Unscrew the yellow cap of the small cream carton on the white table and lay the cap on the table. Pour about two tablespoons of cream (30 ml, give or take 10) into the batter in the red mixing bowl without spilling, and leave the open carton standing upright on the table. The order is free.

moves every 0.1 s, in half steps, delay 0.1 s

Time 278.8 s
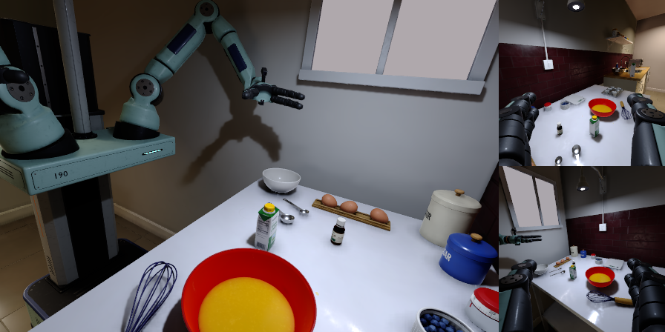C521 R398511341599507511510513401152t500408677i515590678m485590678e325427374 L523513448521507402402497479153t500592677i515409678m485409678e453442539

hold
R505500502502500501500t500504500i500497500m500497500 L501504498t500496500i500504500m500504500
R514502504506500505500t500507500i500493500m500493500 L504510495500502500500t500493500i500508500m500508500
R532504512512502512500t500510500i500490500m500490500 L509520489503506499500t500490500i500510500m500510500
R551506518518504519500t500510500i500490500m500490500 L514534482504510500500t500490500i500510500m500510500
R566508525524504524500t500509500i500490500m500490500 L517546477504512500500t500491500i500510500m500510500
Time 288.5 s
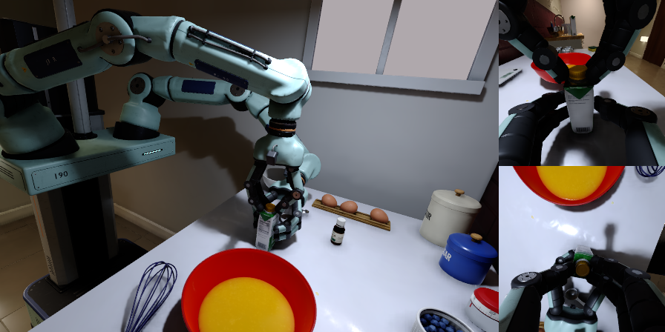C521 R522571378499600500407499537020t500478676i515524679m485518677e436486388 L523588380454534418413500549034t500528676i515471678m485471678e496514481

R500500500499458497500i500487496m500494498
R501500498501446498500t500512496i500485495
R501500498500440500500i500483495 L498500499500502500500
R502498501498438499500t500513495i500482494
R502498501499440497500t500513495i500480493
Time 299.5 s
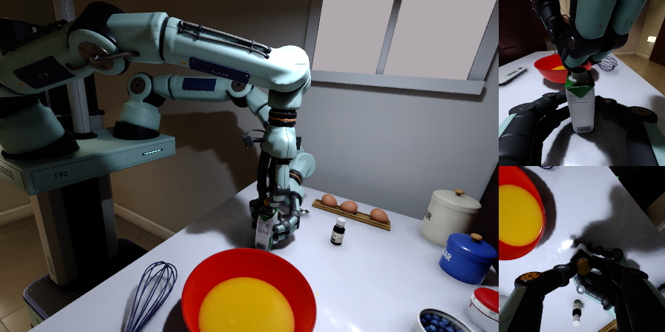C521 R522566377500600500479500598014t500482676i515520678m485516677e433489375 L522588380458534416410500545034t500528676i515472678m485472678e496511484

R483480494t500513495i500485494m500493498
R462476487t500511496i500486495m500495498
R443482481t500510496i500488495m500497498
R427494476t500509497i500488496m500497499
R421508476t500508497i500489496m500498499
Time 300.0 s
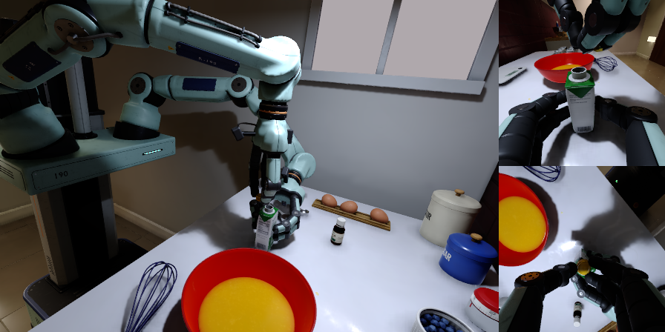C521 R513562374500600500479500598015t500481676i515521678m485516677e423477365 L522588380458534416410500545034t500528676i515472678m485472678e496511484

R418522477t500507498i500490496m500498500
R417540474
R421558476t500507498m500498500e452490446
R437576480i500491497e468510453
R454584486e487522466
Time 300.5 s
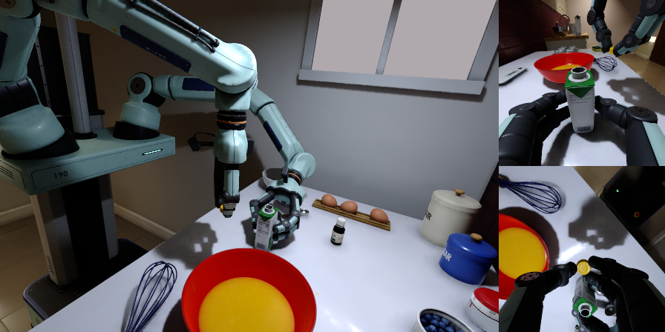C521 R493570368501600500479500598016t500480677i515520677m485517678e411470353 L522588380458534416411500545034t500528676i515472678m485472678e496511484

R470586493e502530477
R483578494e510534483
R492568499t500507497m500498499e514536489
R496554498
R499536502
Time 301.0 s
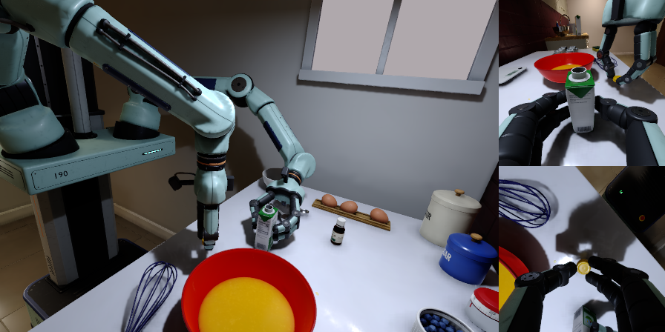C521 R486592366500600500479500598016t500480677i515520677m485517678e411479347 L522588380458534416410500545034t500528676i515472678m485472678e496511484

R500520500
hold
hold
hold
R500500500t500497499i500503499m500497500
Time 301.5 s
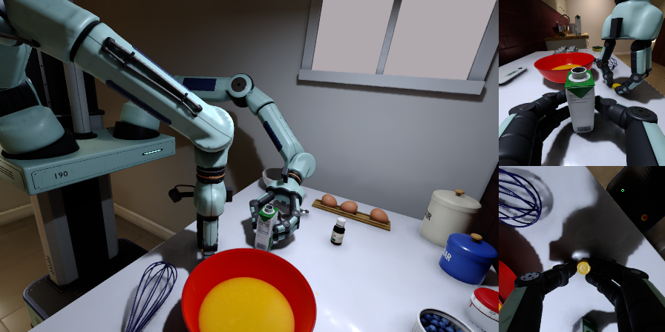C521 R486596366500600500479500598016t500480677i515520677m485517678e412481347 L522588380458534416410500545034t500528676i515472678m485472678e496511484

hold
Rt500497499
Rt500497499i500503500m500497501
Rt500496499i500505500m500497500
Rt500495500i500505501
